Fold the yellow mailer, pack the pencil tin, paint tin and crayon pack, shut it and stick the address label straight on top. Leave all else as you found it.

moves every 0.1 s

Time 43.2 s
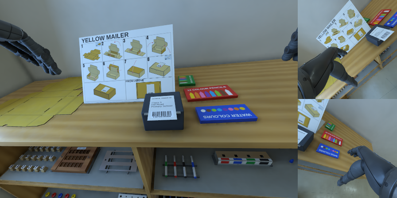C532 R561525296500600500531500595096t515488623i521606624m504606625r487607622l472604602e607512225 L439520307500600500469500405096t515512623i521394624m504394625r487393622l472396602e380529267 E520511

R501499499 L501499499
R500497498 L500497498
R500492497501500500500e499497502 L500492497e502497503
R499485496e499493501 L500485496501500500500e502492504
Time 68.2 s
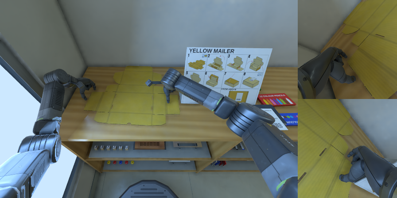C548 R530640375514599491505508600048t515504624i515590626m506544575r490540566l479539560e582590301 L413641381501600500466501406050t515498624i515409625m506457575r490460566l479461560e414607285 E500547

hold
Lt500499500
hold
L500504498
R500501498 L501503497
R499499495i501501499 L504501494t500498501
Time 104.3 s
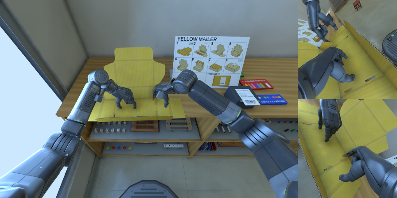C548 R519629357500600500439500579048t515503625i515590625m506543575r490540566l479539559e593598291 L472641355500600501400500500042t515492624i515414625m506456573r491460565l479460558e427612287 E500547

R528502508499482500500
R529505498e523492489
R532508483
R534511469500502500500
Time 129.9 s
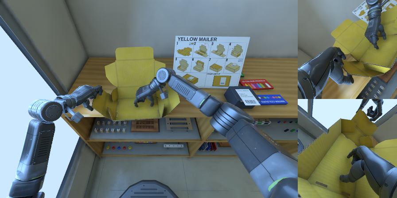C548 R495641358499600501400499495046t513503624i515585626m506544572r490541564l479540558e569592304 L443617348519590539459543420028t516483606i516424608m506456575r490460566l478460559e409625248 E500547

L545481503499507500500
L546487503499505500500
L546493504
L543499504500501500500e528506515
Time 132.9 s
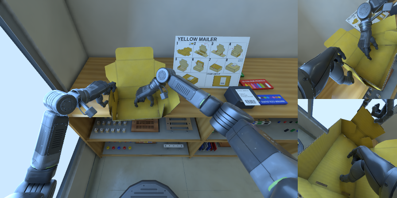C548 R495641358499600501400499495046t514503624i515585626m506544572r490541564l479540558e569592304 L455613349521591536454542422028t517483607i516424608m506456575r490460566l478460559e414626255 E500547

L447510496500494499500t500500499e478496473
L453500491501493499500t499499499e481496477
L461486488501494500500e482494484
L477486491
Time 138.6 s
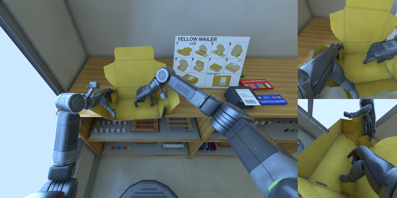C548 R495641358499600501400499495046t514503624i515585626m506544572r490541564l479540558e569592304 L460627348564576507523489403096t515536606i523371607m503367606r487369605l470377585e429630257 E500547

L503507488504503500500i497500500m501504502
L503508490506503501500
L503510491509503502500i496499499m502505503
L503509494509502502500m502505503
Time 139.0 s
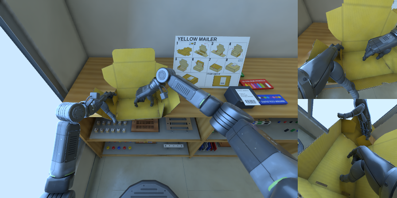C548 R495641358499600501400499495046t514503624i515585626m506544572r490541564l479540558e569592304 L461630345563577513520500402096t515536606i522372608m502367607r487369605l470376585e429633248 E500547

L502506497i496498498m503506503
L501502499i496497498
Lm504507504
Lt499500501
Lt499497503i497502502m503508505r501504503l501503504
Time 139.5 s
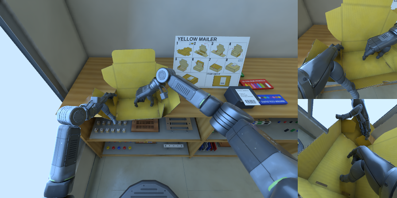C548 R495641358499600501400499495046t514503624i515585626m506544572r490541564l479540558e569592304 L462631344562577515520503402096t516537606i522371608m502367607r487369605l470376585e429633245 E500547

L500500502t499491508i499508507m502511509r501510508l502508509
L499499505t499488510i499512509m502514511r500513510l502505505
L498499507t499488509i499507505m502513510r500505504l501505505
L498500508499500499500i498504502m502508504r500505503
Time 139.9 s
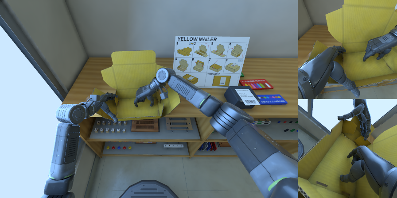C548 R495641358499600501400499495046t513504624i514586626m506544572r490541564l479540558e569592304 L461630346562577515520503402096t518532611i523383618m502377616r488380614l472385594e429633247 E500547

L499501508t498499501m502502500r500504503l500503502
L499502508499499500500t497497500i498502501m502503500r500506504l500504503
L499501508
L499501508t497495503i498503502m502503502r500503502
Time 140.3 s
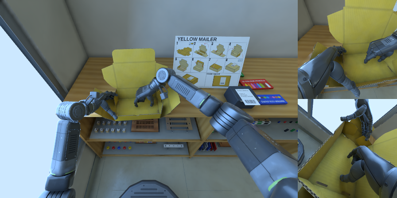C548 R495641358499600501400499495046t513504624i514586626m506544572r490541564l479540558e569592304 L460629348562577515521502402096t518531611i523386619m502380616r488386617l472389597e429632250 E500547

L499501508499500500500i498502501l500501501
L498501508
Lt496495503i497502501m502503502r500502501l500502502
hold
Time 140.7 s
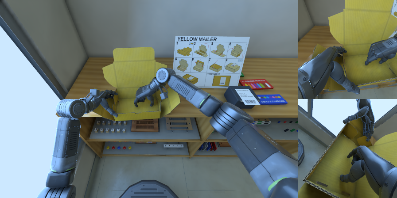C548 R495641358499600501400499495046t513504624i514586626m506544572r490541564l479540558e569592304 L460628350562577515521502402096t518527615i524388620m502382617r488388619l472390599e428632252 E500547

L500502502499500499500t497496502i497503501m502503502r500503501l500503502
Lt497495502i497503502m502504503r500503502l500503502
Lt498495502i498504502m502504503
Lt498494502i498504502m502505503r500503502l500502501
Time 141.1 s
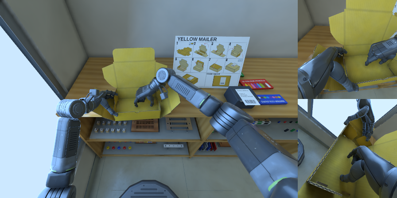C548 R495641358499600501400499495046t513504624i514586626m506544572r490541564l479540558e569592304 L460628350563576516522502402096t517521617i524392623m502384620r488391621l472394601e429632252 E500547

Lt499493503i497505502m502506503r500503501l500503502
Lt499492503i497505502m502506503r500503501
Lt498495502i497503501r500503500
Lt498498500i498500500l500501501
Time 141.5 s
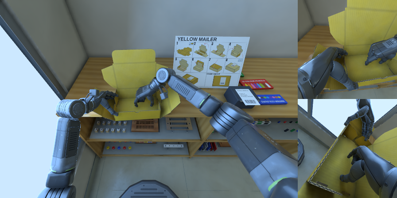C548 R495641358499600501400499495046t513504624i514586626m506544572r490541564l479540558e569592304 L460628350563576515522502402096t517518619i523398625m502387622r488395622l472396603e429632252 E500547

Lt498500500i498498500m502503501
R501507499 Lt499501499i498496499m502502501
R502493499 Lt499501500
R504473500499499499500 Lt499501500m502501501
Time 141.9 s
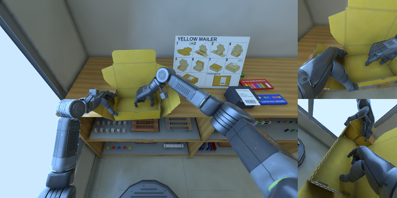C548 R495640358500600500400500495047t514504624i514588626m506544572r490541564l479540558e569592304 L460628350563576515522502402096t516521618i523397625m502388622r488396622l472398603e429632252 E500547

R505453502t501499501m500500502r500500502l500500502 Li498499500m502503502r500501500l499500500
R508445502500499500500e509474510 Lt499498501r500502500l500501500
R516451499500499501500t500499500e516478506
R526458498500499503500 Lm501505502r500502500
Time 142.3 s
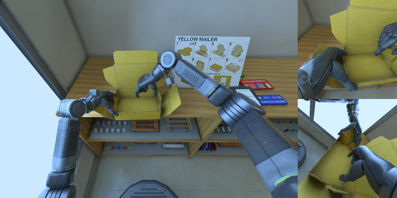C548 R500620358499600500400499493049t515503625i515590626m506544574r490541566l479540560e574584306 L460629350563576515522501402096t515521618i522397625m503386623r488398622l473402605e429632251 E500547

R538468496499499504500r500499500 Ll499498499
R545472496499499505500
R550479496499500507500
R552485497499500508500
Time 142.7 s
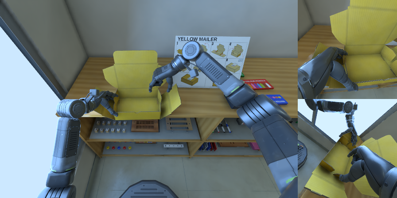C548 R518610357491600500401491493049t515503624i515590626m506544574r490540566l479540560e588582303 L460629350563576515522501402096t515521618i522397625m502386623r488399621l472401605e429632251 E500547

R554491498499500510500
R555494499499500511500e533504480
R555498499498500512500e529503480
R556499500498500512500e524503482
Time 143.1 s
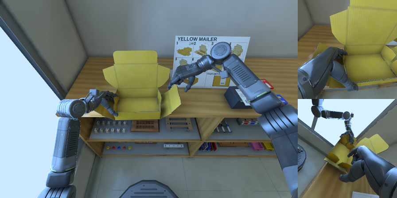C548 R539608357475597498403475493049t515503624i515590626m506544574r490540566l479540560e601584295 L460629350563577515522501402096t515521618i522397625m502386623r488399621l472401605e428632251 E500547

R552503501499500512500e519504484
R547509500499500510500
R537521500499500507500
R525535500
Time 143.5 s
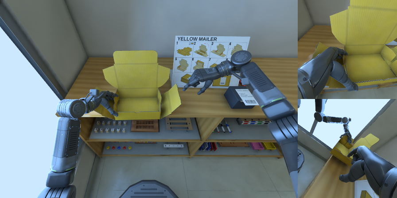C548 R556613357463593497408462494049t515503624i515590626m506544574r490540566l479540560e607586289 L460629350563577515522501402096t515521618i522397625m502387623r488399621l472401605e428632251 E500547

R512532500
R504517500
hold
hold
hold
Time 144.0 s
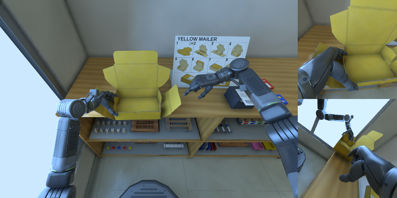C548 R558620357463593497408463493049t515503624i515590626m506544574r490540566l479540560e606588288 L460629350563577515522501402096t515521618i522397625m502387623r488399621l472401605e428632251 E500547

hold
hold
R500498499
hold
hold
R499498499
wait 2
Ri501502500m500500502
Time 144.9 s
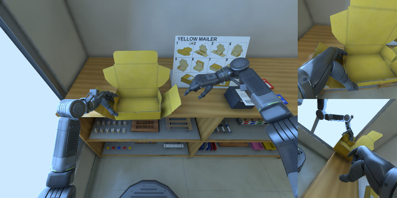C548 R558619357463593497407463493049t515503624i515590626m506544574r490540566l479540560e606588288 L460629350563577515522501402096t515521618i522397625m502387623r488399621l472401605e428632251 E500547

Rt500496500i502506500m500502515r500499506l501499502
Rt500490500i504511500m498516537r499505531l501498518
Rt501487499i505510499m498549546r497536553l498514541
Rt501490498i504509498m498557532r499565545l493547544
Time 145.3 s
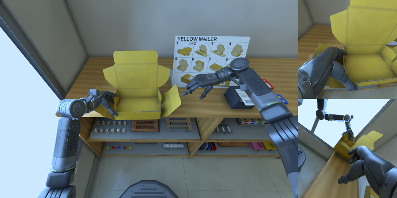C548 R558619357463593497407463493081t515491624i520601626m504574621r489558613l478544593e606588288 L460629350563577515522501402096t515521618i522397625m502387623r488399621l472401605e428632251 E500547

Rm500539512r498559521l492560524
Rm500520500r499526502l495545502
Rt500499500r500511498l499523492
Rm500505500l500510495
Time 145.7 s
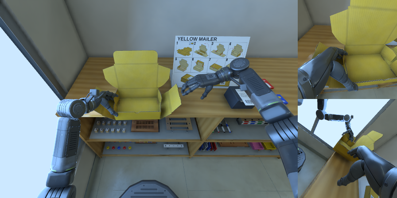C548 R558619357463593497407463493096t515488623i521603625m504605625r488604622l472600605e606588288 L460629350563577515522501402096t515521618i522397625m502387623r488399621l472401605e428632251 E500547

hold
hold
hold
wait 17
R498501499500500502500t500510502i500496501m500496500r500495500l501497502
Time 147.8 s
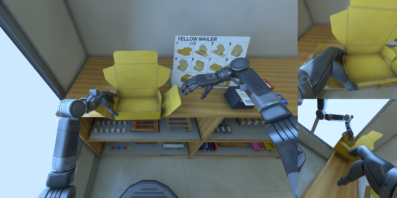C548 R558619357463593497407463493096t515488623i521604625m504606625r488607621l472604602e606588288 L460629350563577515522501402096t515521618i522397625m502387623r488399621l472401605e428632251 E500547

R496503499500501504500t500515502i500491501m500490500r500490500l501493504
R494504499500501505500t500516501i500490500m500489500r500488500l501491504
R494504499500501505500t500511500m500489500r500488500l500491504
R494504499500501506500t500510500i501498498m500488500r500488500l500493503
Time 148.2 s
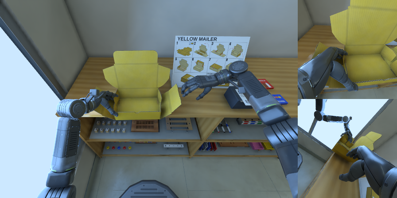C548 R556621357457590497410457494072t515505625i521591627m504594625r488593622l473595607e605591288 L460629350563577515522501402096t515521618i522397625m502387623r488399621l472401605e428632251 E500547

R494504499500501506500i500495499m500488500r500488500l500491502
R494504499500501505500t500506500i500490500m500489500r500495500l500491501
R494504499500501505500i500489500m500495500r500495500
R494504499500501505500i500496500m500497500l500496500
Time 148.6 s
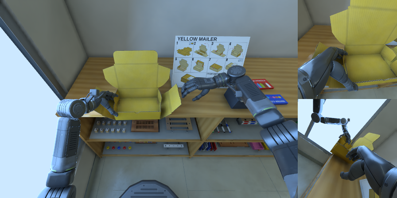C548 R554623357450587498413450496054t515513625i521582626m504581626r488583622l472584609e604593287 L460629350563577515522501402096t515521618i522397625m502387623r488399621l472401605e428632251 E500547

R494503499500501505500t500499500r500497500
R494504499500501505500t500507499i500497499m500496499
R493503499500501504500t500501500i500498500m500499500
R488497499500501499500t500506500i500496500m500498500
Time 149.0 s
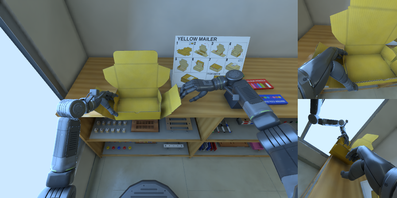C548 R551625357445583498417445497047t515517624i521579625m504578625r488580622l473582609e602596286 L460629350563577515522501402096t515521618i522397625m502387623r488399621l472401605e428632251 E500547

R482490498500501493500t500498500i500501500m500501500
R477484498500500487500i500501500
R474480499500500484500e503484509
R472478499501500482500e501480513
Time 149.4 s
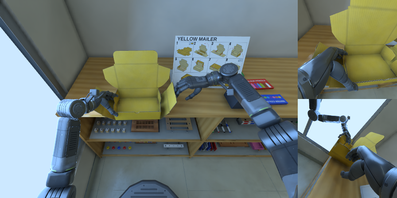C548 R543620356458591498409458498049t515515624i521579625m504579625r488580622l473582609e603593288 L460629350563577515522501402096t515521618i522397625m502387623r488399621l472401605e428632251 E500547

R472479498501500482500
R472480498501500483500
R473481499501500484500
R483487499501500490500
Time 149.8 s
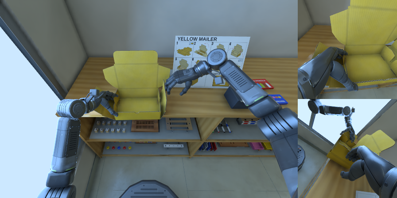C548 R533613356481598499402481497049t515515624i521580625m504579625r488580622l473582609e601585294 L460629350563577515522501402096t515521618i522397625m502387623r488399621l472401605e428632251 E500547

R493494499500500496500 L500500499
Rm501501500
hold
Rm500501501
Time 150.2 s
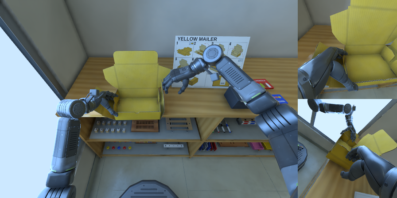C548 R532611356485599499401485497049t515515624i521580625m504579625r488580622l473582609e600584296 L460629350563577515522501402096t515521618i522398625m502387623r488399621l472401605e429632251 E500547

hold
hold
Rm500501500 L500500500498501500500i499496499m502504501r499497499l500496498
L500500500497502500500t500498501i499493497m502502500r499492498l500492495
L501501501496503499500i499490495m501501499r500489497l500490494
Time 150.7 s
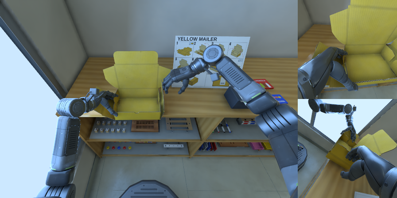C548 R532611356485599499401485497050t515515624i521580625m504580626r488580622l473582609e600584296 L460629350563577512520499402096t515520619i522396625m503386622r487393620l472396602e428631252 E500547

L501501501496503499500i499488494m501501499
Rm500500499 L501501501496503499500i498488493m502502499l499494496
L501502500496502499500i498488493
Li497489492m502506501l500499499
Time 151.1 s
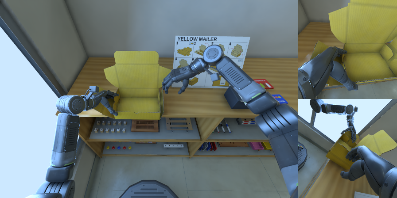C548 R532611356485599499401485497050t515515624i521580625m504579625r488580622l473582609e600584296 L460629350564577507517495402096t515519619i523389622m503381619r488387618l472389598e427630255 E500547

L500501500t501499501i497489492
Li496491492m503511504
L500501500t500498501i497494496m503507502r500501501l500501501
Rm500500501 Lt500491503i498502502m502508502r500503502l500503502
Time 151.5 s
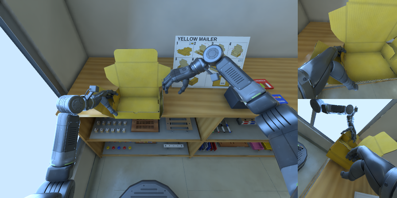C548 R532611356485599499401485497050t515515624i521580625m504579625r488580622l473582609e600584296 L460629351564577507517495402096t515520619i523387619m502378617r488388619l472390598e427630255 E500547

Lt500483504i498507504m502510502
L501501500499502500500t500474505i498513505m502512503
L502501501499504500500t500476504
L502499501499505500500t500482503i498508503m502510504
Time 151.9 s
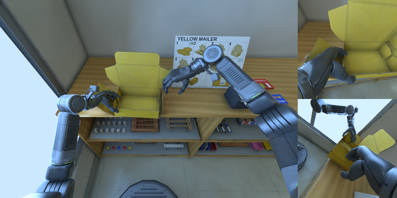C548 R532611356485599499401485497049t515515624i521580625m504579626r488580622l473582609e600584295 L460630351564577505515494401090t515498624i522399624m503387619r488390620l472393600e426630256 E500547

L502499500499505499500t500495502i499503502m501506504r500505501l500504503
L502499500t500505501i499499501m500503503
Rm500501499 L502500500499502500500t500509500i499496500r500505501
L501500500498501500500t500510499i499494499m500499500r500499499l500501500
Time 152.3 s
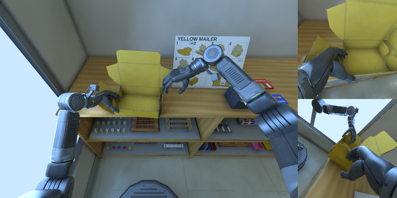C548 R532611356485599499401485497049t515515624i521580625m504579625r488580622l473582609e600584295 L461630351564577500510492401090t515500626i521400626m503391623r488395621l472397603e426629257 E500547

L500500501498501500500t500508498i500493497m501498499r500492497l500496497
L500500500498500500500t500513495i500491495m501498499l500492495
Lt500511496
Lt500508498i499498500m501507504r500505503l499501501
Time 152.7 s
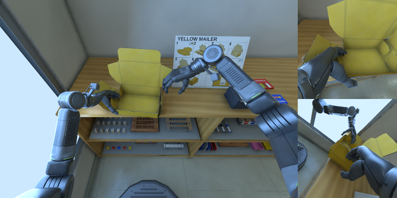C548 R532611356485599499401485497050t515515624i521580625m504580625r488580622l473582609e600584295 L461630351564577499510490401096t515513622i522394622m503387621r488388619l472391599e426629259 E500547

Rm500500501 Lt500506498i499495499m501503502r500501500l499499499
Lt500505498i498492498m501502501r500498499l500498498
Li498490496l500496497
Li497491496m502501500
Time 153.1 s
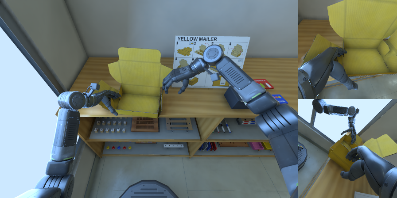C548 R532611356485599499401485497050t515515624i521580625m504579626r488580622l473582609e600584295 L461630351564577499510490401096t515518620i523390623m502386622r488387618l473393600e426629259 E500547

Li497493496m503503500l499496497
L500499499i496493495
Lm503505501l499496497
Rm499500500 Lm504506501
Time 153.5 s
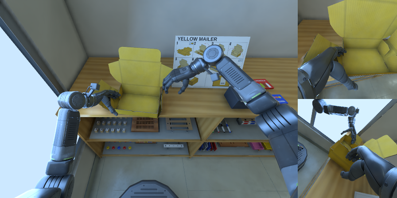C548 R532611356485599499401485497050t515515624i521580625m504579626r488580622l473582609e600584295 L461630351564577499510491401096t515519620i523388620m502384621r488387618l472392600e426629259 E500547

Li495494497m504507502
Lm504508502
L500497499t501503498i494490494m505505500r500496497l500496497
Rm500500499 L497489498t503509494i494484488m505498495r500492494l500493494
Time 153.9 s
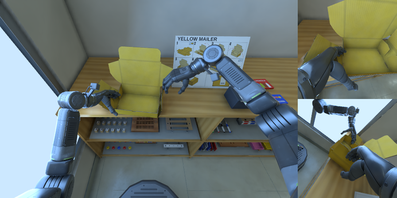C548 R532611356485599499401485497049t515515624i521580625m503579626r488580622l473582609e600584295 L461629351564577499510490401096t515521619i523386619m502382619r488385617l472389597e426629259 E500547

L495481498t502513491i493479482m506494491r500488491l499489490
Rm501501500 L494479500t499513490i493477479m506490488r500486489l497488488
L496482503500501499500t498508492i493482481m507492490r500491493
L498488507501501499500i494488487m507495494r500495496
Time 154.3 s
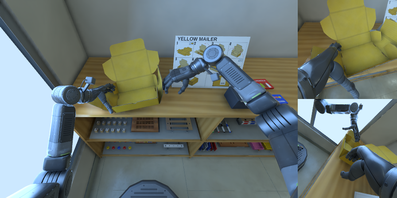C548 R532611356485599499401485497050t515515624i521580625m504580625r488580622l473582609e600584295 L459622351564577498509490401096t515535608i518361597m506370605r488370606l469376585e424627262 E500547

L500493510501501500500i501504505m499498501l500498498
L501496512501502500500i502507509m498500504r500499499
L501495512i502509510m498501504l500499499
L501496512501501500500
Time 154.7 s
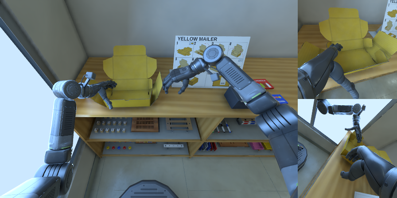C548 R532611356485599499401485497050t515515624i521580625m504580625r488580622l473582609e600584295 L460621356564577498507491401096t515536607i520367604m505369607r488369605l470376584e424625267 E500547

L501496511502501500500i501503503
L502496511502502500500
L501496510
L501497506
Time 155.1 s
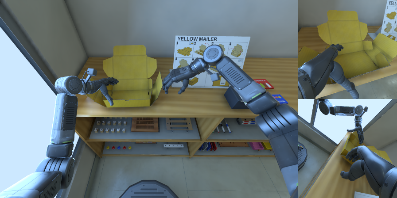C548 R532611356485599499401485497050t515515624i521580625m504580625r488580622l473582609e600584295 L460620361564577498505493400096t515536607i521370607m504369608r488369605l469375583e424623271 E500547

L500498502
hold
hold
R501498499 L499498499
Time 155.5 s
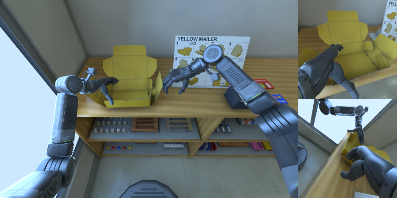C548 R532611356485599499401485497050t515515624i521580625m504580625r488580622l473582609e600584295 L460619361564577498505493400096t515536607i521370607m504369608r488369605l469375583e424622271 E500547

R505496498 L498491498
R508493498 L496484497
R508488501500500499500 L492479499500499500500
R505482505500500498500 L487480504500497500500
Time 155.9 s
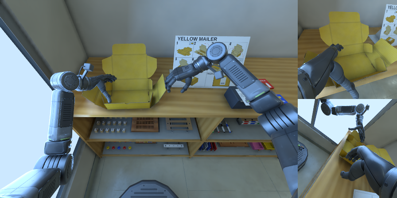C548 R535608356485599499401485497050t515515624i521580625m504580625r488580622l473582609e601583295 L458614361564577499506493400096t515536607i521370607m504369608r488369605l469375583e423621273 E500547

R497472514501499496500 L479482512500494500500
R486465522501499494500 L473486516500492500500
R470470522500499494500 L477490514500493500500
R457483516500499494500 L486495508
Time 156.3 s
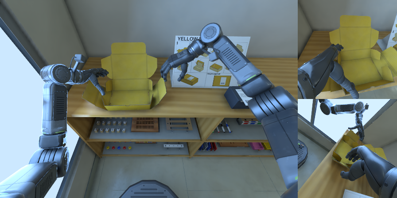C548 R528597364492600499400492496050t515515624i521580625m504580625r488580622l473582609e592574303 L449609367564577504515493401096t515536607i521370607m504369608r488369605l469375583e420617277 E500547

R449494510501500495500e459484521
R446499508501500495500e458486516
R446505507501500496500 L501498498
R448511507501500497500
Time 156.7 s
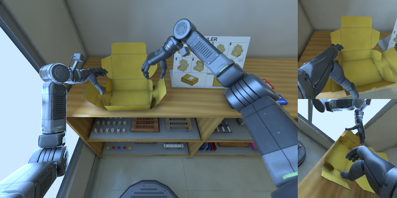C548 R506598368499600499400499496050t515515624i521580625m504580625r488580622l473582609e575569310 L449609367564577504515493401096t515536607i521370607m504369608r488369605l469375583e420616277 E500547

R451520506
R453527505
R456532505
R459531504e455500499
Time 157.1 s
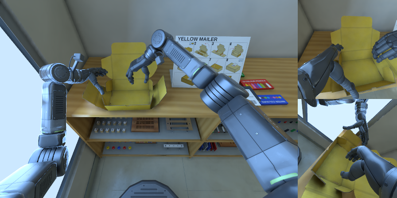C548 R488609370500600499400500496050t515515624i521580625m504580625r488580622l473582609e557570312 L449609367564577504515493401096t515536607i521370607m504369608r488369605l469375583e420616277 E500547

R474520502e470497499
R490507500501500500500
hold
hold
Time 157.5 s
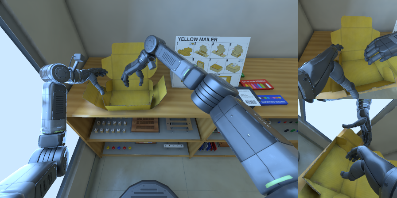C548 R483613371500600500400500496050t515515624i521580625m504580625r488580622l473582609e549569311 L449609367564577504515493401096t515536607i521370607m504369608r488369605l469375583e420616277 E500547

hold
hold
hold
R502499498
